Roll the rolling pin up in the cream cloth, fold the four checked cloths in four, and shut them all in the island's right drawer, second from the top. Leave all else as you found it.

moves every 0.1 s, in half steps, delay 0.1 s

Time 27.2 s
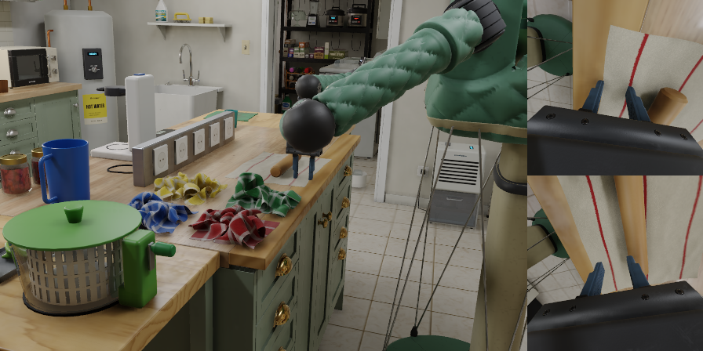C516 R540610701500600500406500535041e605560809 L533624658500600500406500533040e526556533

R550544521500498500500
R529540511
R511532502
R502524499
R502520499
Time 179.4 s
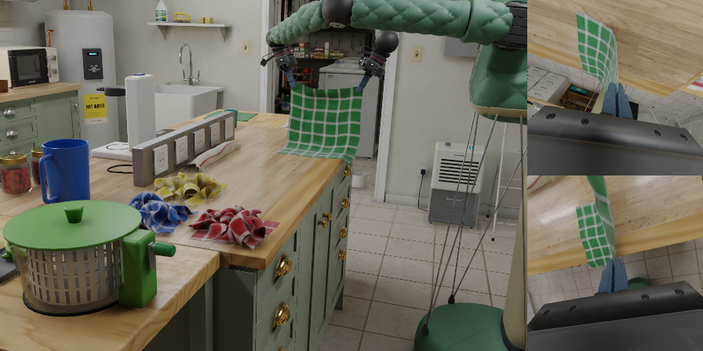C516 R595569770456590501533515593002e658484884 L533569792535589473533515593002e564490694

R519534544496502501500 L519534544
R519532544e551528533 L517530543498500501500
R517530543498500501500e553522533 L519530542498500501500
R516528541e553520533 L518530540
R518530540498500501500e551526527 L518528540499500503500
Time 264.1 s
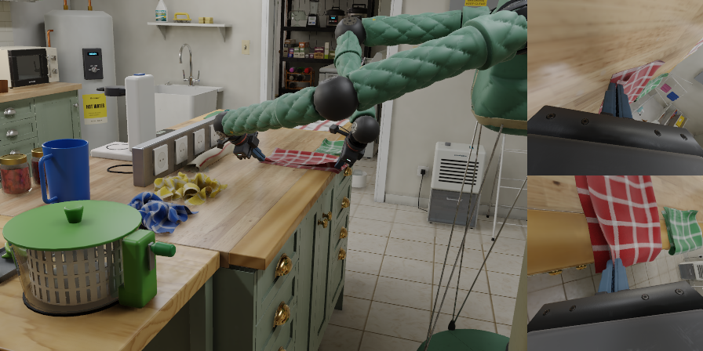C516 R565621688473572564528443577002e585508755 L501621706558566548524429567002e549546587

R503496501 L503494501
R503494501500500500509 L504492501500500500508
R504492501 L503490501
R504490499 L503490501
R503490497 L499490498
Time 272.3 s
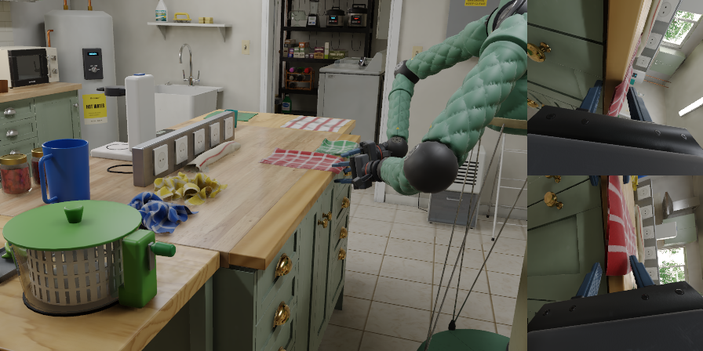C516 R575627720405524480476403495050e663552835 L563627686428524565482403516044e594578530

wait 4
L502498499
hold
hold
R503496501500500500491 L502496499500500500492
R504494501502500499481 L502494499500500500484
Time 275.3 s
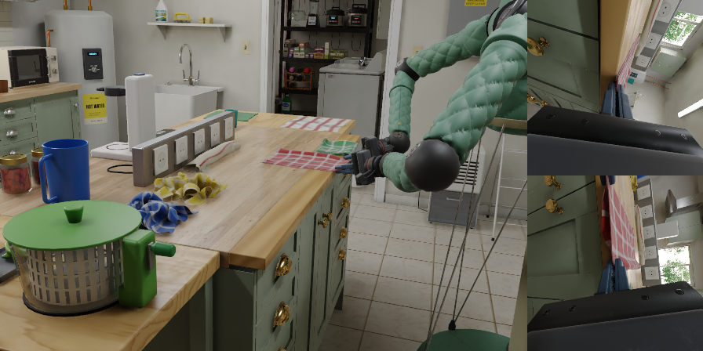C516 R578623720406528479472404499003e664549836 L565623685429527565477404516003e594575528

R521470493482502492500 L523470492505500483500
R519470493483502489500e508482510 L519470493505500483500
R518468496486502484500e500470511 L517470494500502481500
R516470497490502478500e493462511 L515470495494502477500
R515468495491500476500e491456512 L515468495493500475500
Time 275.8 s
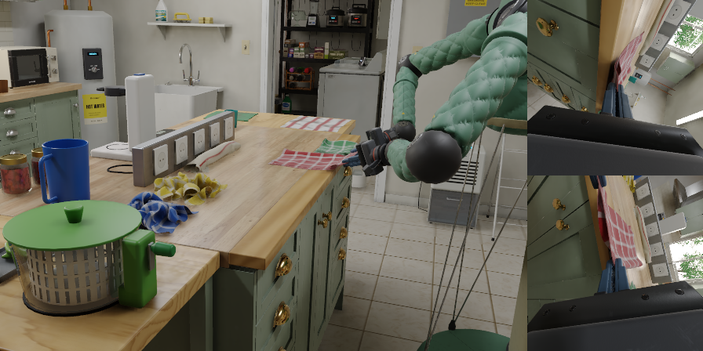C516 R583616718409534476462408513003e667545839 L571616683435537567463408514003e592569524

R515466495491500474500e486450509 L515468495491500474500
R514464497491500474500e489446512 L513464495491502474500
R514462497491500474500e487442511 L513462495491502474500
R513464495491500474500e484440510 L513464495491500474500
R513464495491500474500e484438508 L511462496491500474500
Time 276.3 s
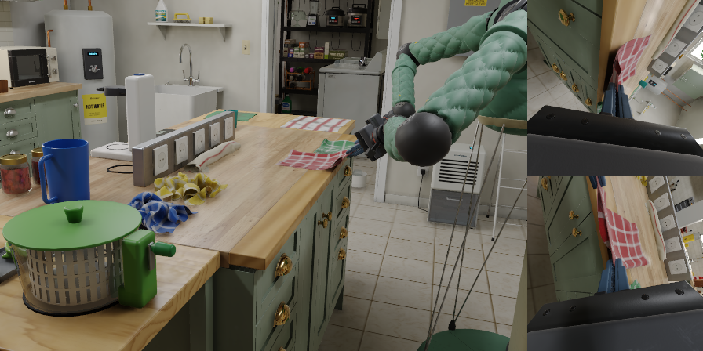C516 R586608717419552473442421521003e665532843 L574608682447556564443421521003e585559524

R511464496491500474500e483436506 L511464496491502474500
R512466498491500474500e482434502 L511466496491502474500
R512464498491500474500 L511466496491500474500
R511464496491500474500 L511464496493500473500
R511466496491500474500 L511464496493500473500
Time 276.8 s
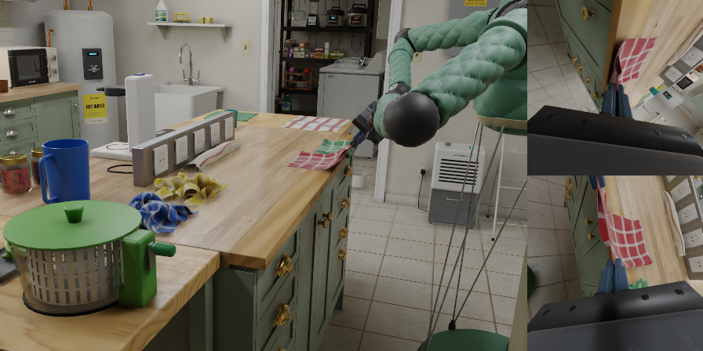C516 R589598716435568467424441528003e661513844 L576598681464573558424441527003e577547525

R511466496491500474500 L511464496491502474500
R510464499491500474500 L509466497491502474500
R510466499491500476500 L508468497491500476500
R508478499496500482500 L506478500495500485500
L506490500498500494500
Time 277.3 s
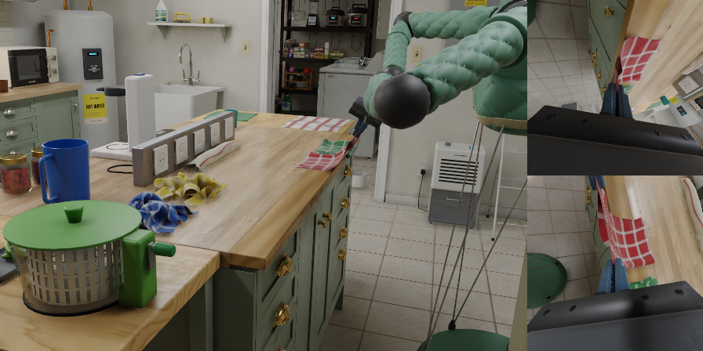C516 R591590715450577461414460531003e660499844 L578591680481582553414460531003e573539526

hold
hold
hold
L502498499
R500500500 L500498500499500498500
R492502503496500489500 L492500503496500489500
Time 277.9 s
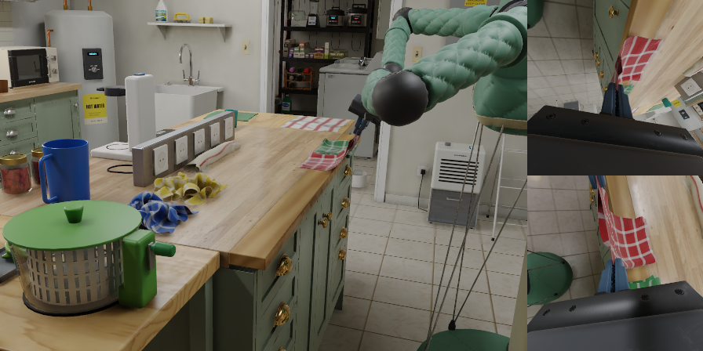C516 R591589715452579461413463532003e659496844 L579590680483583553413462532003e572539526

R486502507494500477500e473450484 L485502505492500477500
R478504510491500469500e470450481 L477504506490500472500
R476506509491500469500e470464481 L475506507489500470500
R476506509491500469500e470478481 L475506507490500467500
R476506511493500469500e474494486 L476506509490500467500
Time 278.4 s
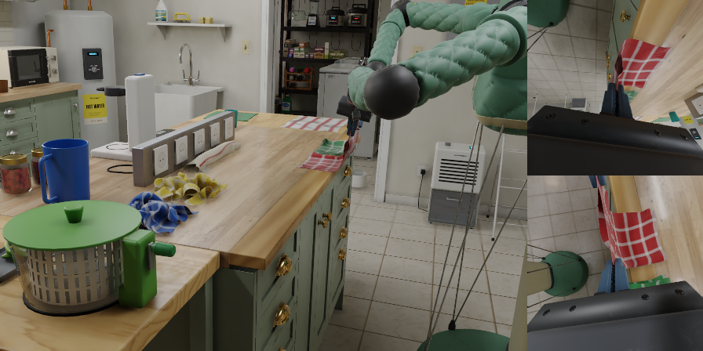C516 R586591717470585456407485533003e654488841 L573592682502589546407485534003e569536530

R476508511491502469500e476514487 L476506509489500470500
R474510511490502467500e477524489 L474508509489500470500e475498537
R472510512491500469500 L470510511490500472500
R470514511490498472500 L468512511490500472500
R468520511490500472500 L465518510490500472500
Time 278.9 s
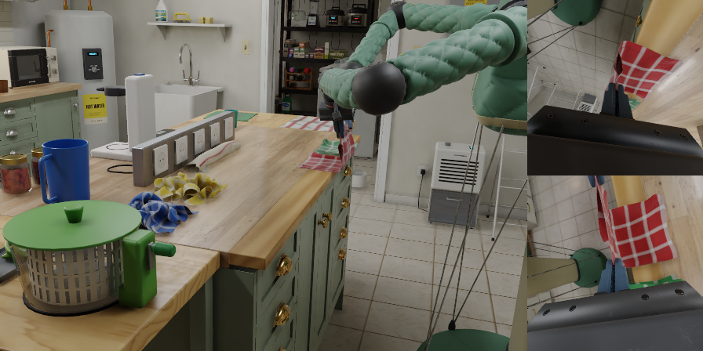C516 R578594719494586449407514534003e649490839 L565594684527588539407514534003e564535537

R467524514490500472500 L464522513490500472500
R465526515490500472500e465552480 L462526513490500472500
R465526515490500472500 L464526513489500474500
R466526512490500472500 L465526510488500472500
R472526510491500474500 L470524511491500474500
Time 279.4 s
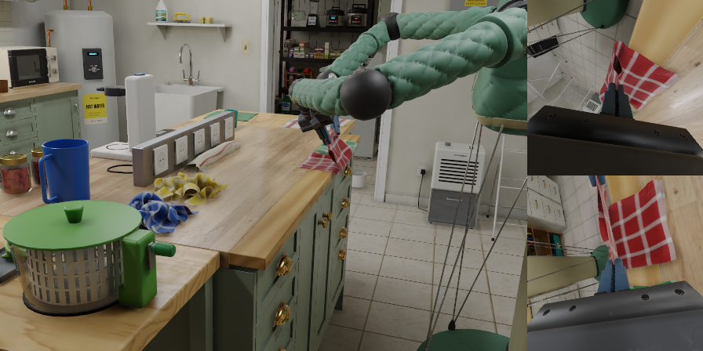C516 R568601723516579441414540531003e643502835 L555601688549582531414540531003e559539548

R474522511492500477500 L474522509492500477500
R474520511493500481500 L476522509491500482500
R478520510497500484500 L477520508493500486500e486516550
R478522510497500484500 L477520508495500485500e486514550
R477520508495500485500 L477518508495500485500e488518551
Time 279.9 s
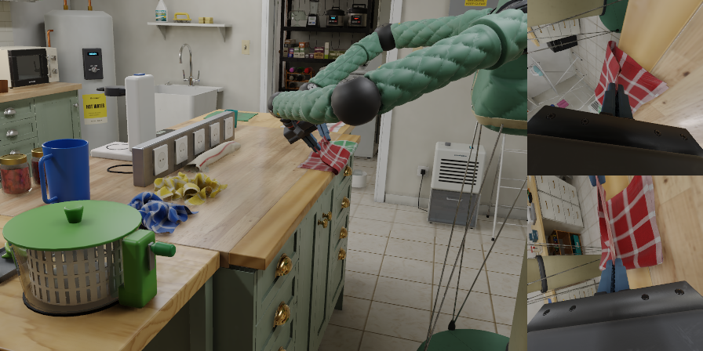C516 R560608726530571436423558528003e636513830 L548608691564573525423558528003e556544558

R479520507495500485500 L479518507495500485500
R482518509495500485500 L481518507495500485500
R486518507495500485500e467534467 L483518506493500486500
R487516507495500487500 L485514505494500489500
R487512507499500490500 L485514505497500492500
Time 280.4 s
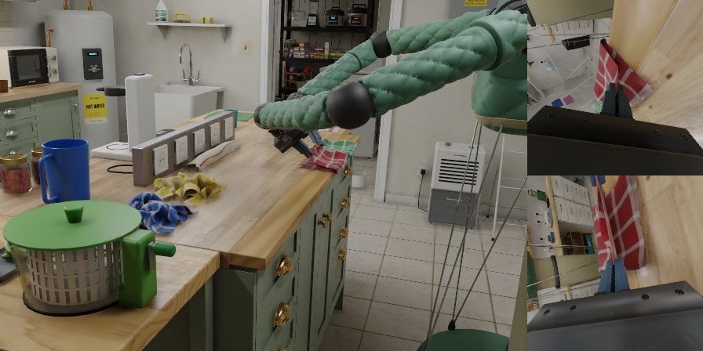C516 R554613728539562432432569524003e630520824 L542613693573565521432569525003e554548568

R489514506500500494500 L487514505498500494500
R491512505498500494500 L489514504498500494500
R492512503498500494500 L489512504498500494500
R492510503498500494500 L489512504498500494500
hold
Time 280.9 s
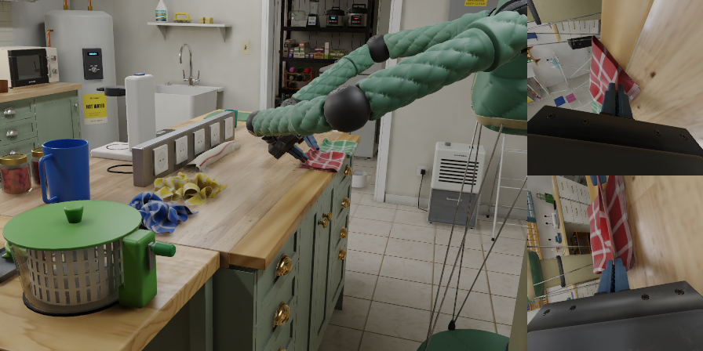C516 R551618729543558431437574523003e627525820 L538618694577560520437574523003e554552574

R501500502
hold
hold
hold
hold
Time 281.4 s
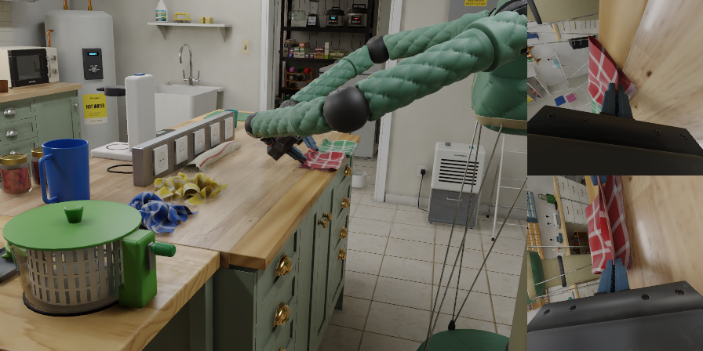C516 R551618729543558431437574523003e627526820 L538618694577560520437574523003e554552575

R501500502 L499500498
R499502504 L499502498
R500502506 L499502498
R502502506 L499500496
hold
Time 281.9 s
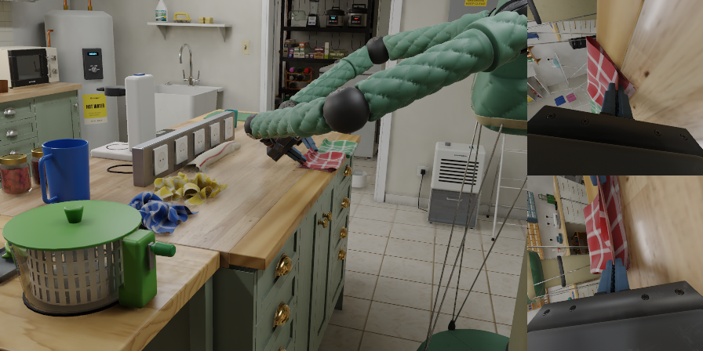C516 R550619729543558431437574523003e626526820 L537619694578560520437574523003e554553575

L501498496
hold
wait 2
R504496505502500499510 L499498496498500501510
R504496505502500499504 L499496496498500501505
R503494503 L501494497500500500507
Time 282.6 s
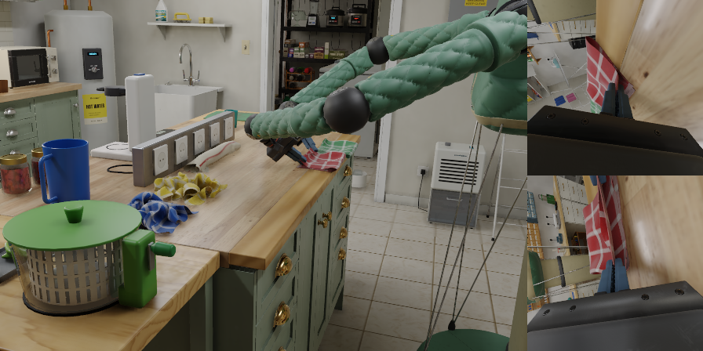C516 R550619730543558431437574523012e627526820 L537620694577560520437574523003e554553575

R502494499
R502492499500498500510 L502494499500500500512
R502492499 L502492499
R502492499500500500511 L502490499
R501492502e487502488 L500490500
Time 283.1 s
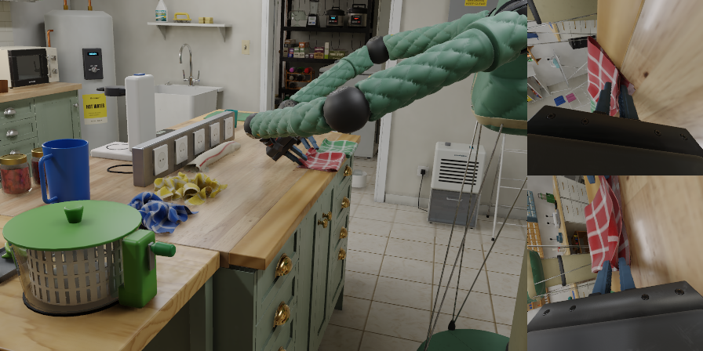C516 R550618730544558431437574523015e626526820 L537619694577560520437574523015e554552575

R498490505 L496490499500500500504e492496524
R493488511 L489490498
R491488516500500500503 L482488496
R488486519 L480486497
R486484520 L480482497
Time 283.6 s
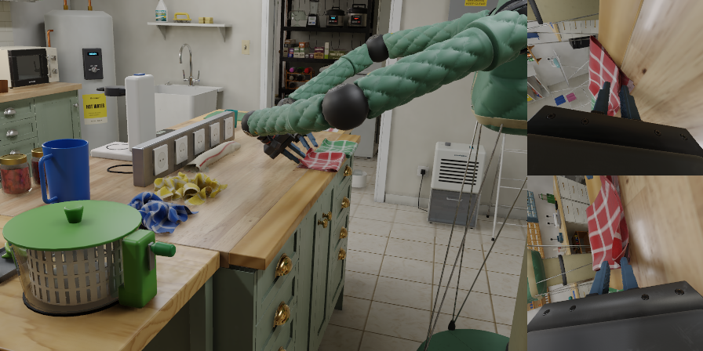C516 R548616733544558431437574523020e626524820 L533617693578560520437574523019e553550575

R487478522 L477478495
R485472524 L472472493500500500503
R482466528e490508489 L469464492
R482464528500500500503e495516491 L469462492
R491476518e494522489 L481476494
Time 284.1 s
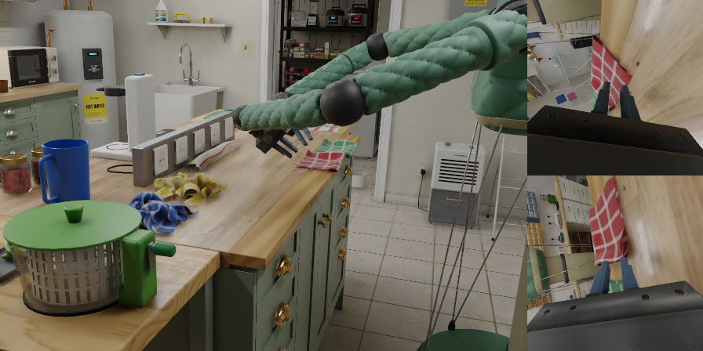C516 R544611738543558431437574523020e626522821 L527611692578560521437574523020e552547576

hold
L502496499
R502498499
hold
hold
hold
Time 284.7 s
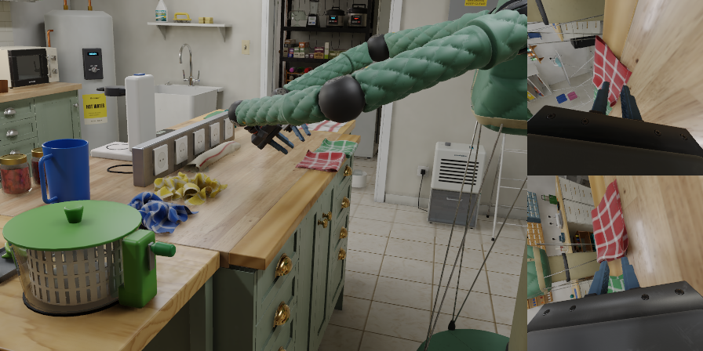C516 R542608741543558431437574523023e628524821 L524608691578560520437574523022e551546577

R521488516512496511496 L509488482497504516497
R539480531524492519493 L513480464496506529500
R546472541530492523500e526444531 L516472454496508536500
R548472538530492523497e525442527 L517474453494508536494
R544472542530492523500e529442528 L514470455494508536500
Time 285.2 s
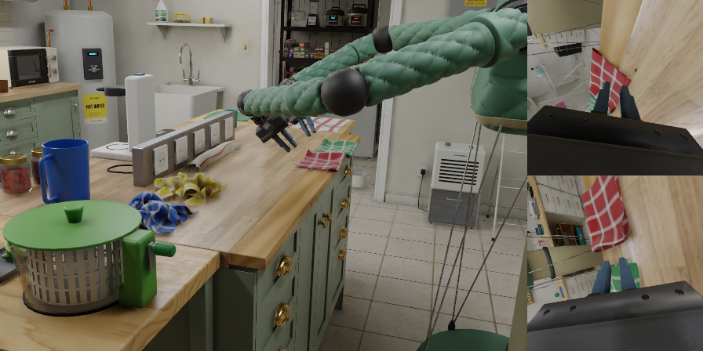C516 R549605747538574444427561531013e633515828 L526605684565575515424561524013e551540568

R542476540528492524497e528448524 L512476455494508536497e503464461
R539476544530490523500 L510476456496508536500e504458463
R541472543530490523500 L510470456496508536500
R544474542530490523500 L513472453494508536500
R544470542530492523497 L513470453494508536497
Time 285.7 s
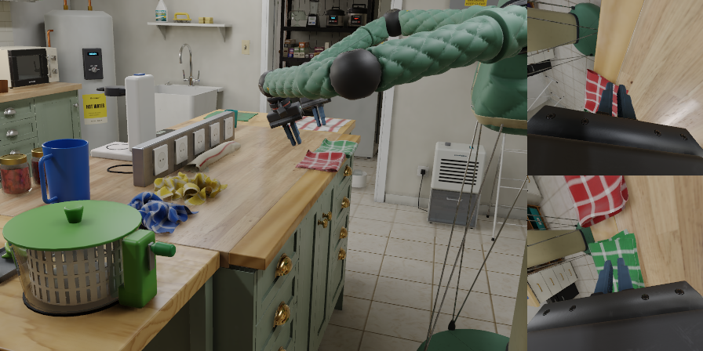C516 R561598759521593471413531537010e648495838 L529597671534594507409531528009e555526550

R542468540529492522500 L512470457495508534500
R542470540529492522495e535458515 L512472457493508534495
R540470541530492523500e537460514 L510470456494508536500
R537472540527492522500e534468511 L511472458495506534500
R525482523517494513500 L508480474497504520500
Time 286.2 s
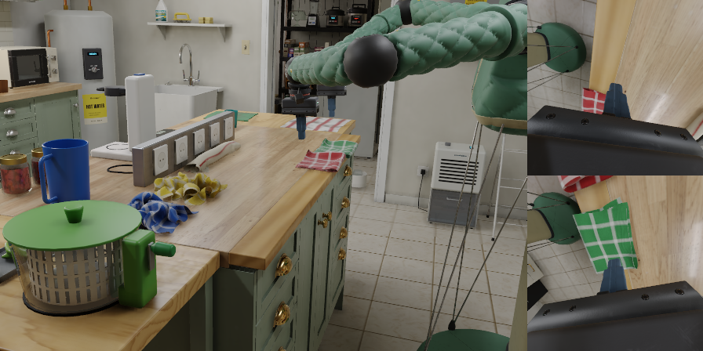C516 R571590770502600497406503535000e661483844 L532590660503600501406503533000e560519537

R512492509
hold
L498500501500500500500
hold
hold
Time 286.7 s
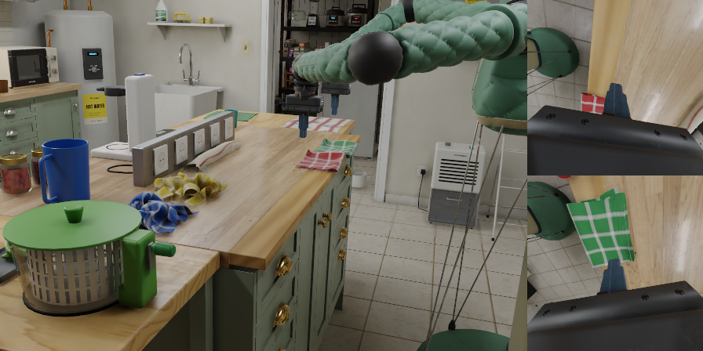C516 R572590771500600500406500534000e662483844 L531590659500600500406500534000e560518536

hold
R506494498 L506494498
R506496498 L505496496
hold
L502498499
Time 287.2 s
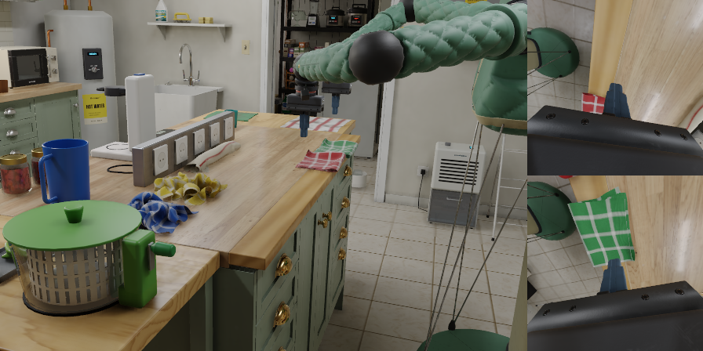C516 R573589771500600500406500534000e663482844 L532589658500600500406500534000e561518536

hold
hold
hold
B500504500
B500511500
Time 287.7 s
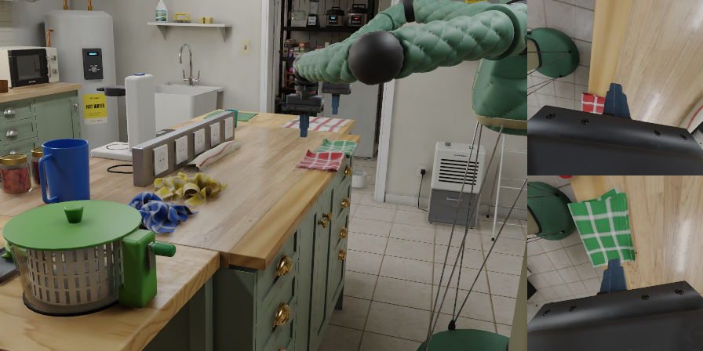C516 R573589771500600500406500534000e663482844 L532589658500600500406500534000e561518535

B501518500
B501524500
L499500492 B501529500
B501535500
B502541500
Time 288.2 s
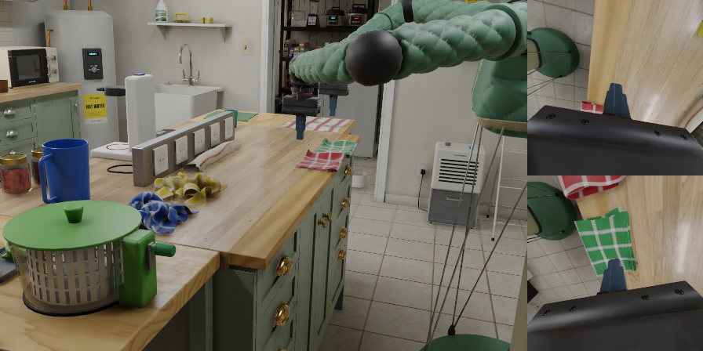C516 R568589760500600500406500534000e659482835 L528589647500600500406500534000e557518526

B502545500
B501549500
B501554501
B502556501
B502560501
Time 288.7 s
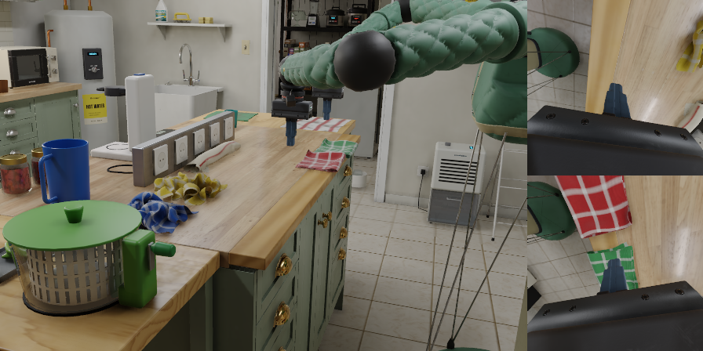C516 R558589733500600500406500534000e648482806 L518589621500600500406500534000e546518498

B502561500
B503562500
B503562500
B502563500
B502562501
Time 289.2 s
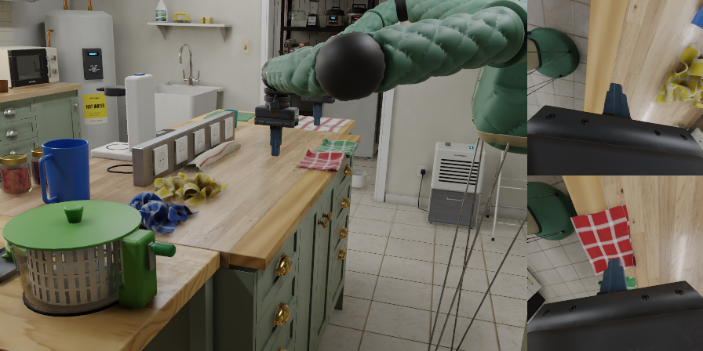C516 R546590703500600500406500534000e636482776 L505589590500600500406500534000e534518467

B502560501
B502557500
B502556500
B501550500
B501547501
